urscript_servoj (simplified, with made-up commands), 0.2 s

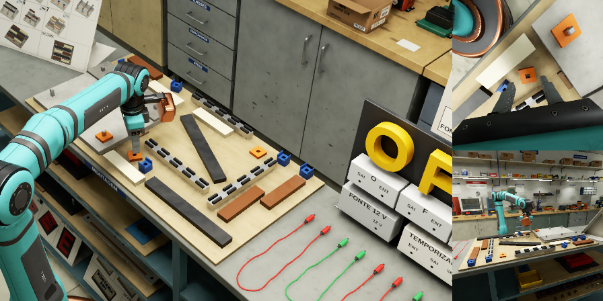R joints -28 -12 115 0 77 51, 471 222 929, 0 0 -100, 38 93 0, 52. Camera -250 -962 2119, 51 55 -66, 77 -64 5
servoj([-0.4960, -0.2104, 2.0043, -0.0019, 1.3475, 0.8854])
rq_move(134)

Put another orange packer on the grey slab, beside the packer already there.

servoj([-0.4968, -0.2060, 2.0432, -0.0030, 1.2987, 0.8870])
